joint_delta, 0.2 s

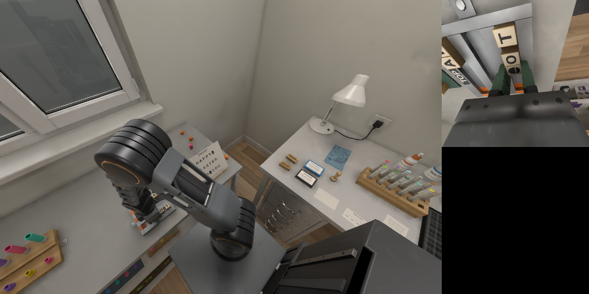R joints -31 33 128 -2 20 123, 357 178 32, 0 -1 -100, -100 0 0, 23. Torso joints 477. Base. Camera -3 113 742, 48 -45 -75, -69 -73 0

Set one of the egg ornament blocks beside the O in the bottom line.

R510497508499496491496 B500500500
